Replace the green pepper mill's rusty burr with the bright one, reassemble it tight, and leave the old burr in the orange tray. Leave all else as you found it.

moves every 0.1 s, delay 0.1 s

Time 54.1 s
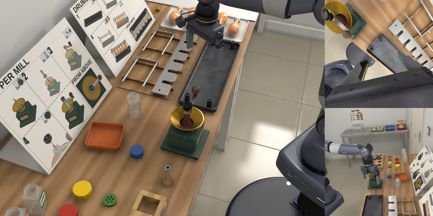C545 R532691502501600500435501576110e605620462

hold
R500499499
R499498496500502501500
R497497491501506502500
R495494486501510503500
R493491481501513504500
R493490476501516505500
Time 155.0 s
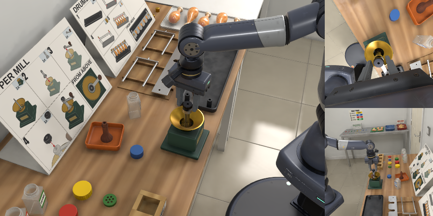C545 R518703456500600500408500538039e599621450

R501500500500445500461
R500500500500466500500
R500500500500489500500
hold
R500499500500504500500
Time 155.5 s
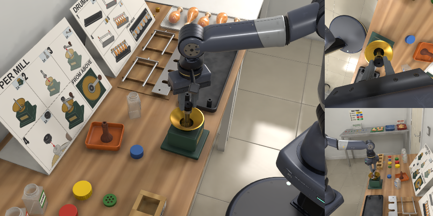C545 R518703456500600500406500465027e599621450

R500499500500525500500
R500499500500547500500
R500499500500557500500
R500499500500559500500
R500499500500560501500
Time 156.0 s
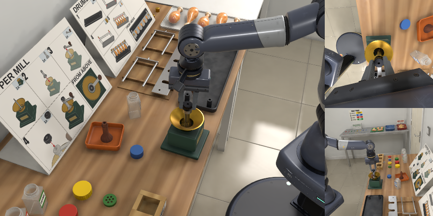C545 R518703456501600500403500522026e599621450

R500499500500560501500
R500500500499559500500
R500500500499559500500
R500500500500559500500
R500500500500560500500
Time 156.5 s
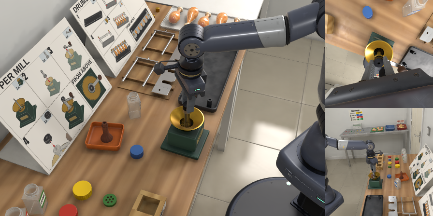C545 R518703455500600500478500597026e599621450

R500500500500560501500
R500500500500559501500
R500500501499558500500
R500500501499559500500
R500500501500560500500
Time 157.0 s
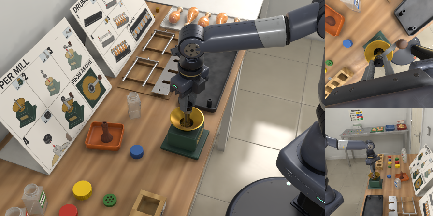C545 R518703455500600500578500562026e599621450

R500500501500559500500
R500500501500559501500
R500500501500559500500
R500500501500558500500
R500500501500559500500
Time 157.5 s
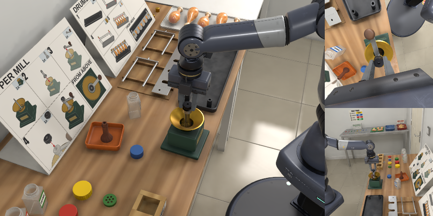C545 R518703455501600500590499456026e599621450

R500500501500560500500
R500500501500556500500
R500500501500534500500
R500500500500511500500
hold
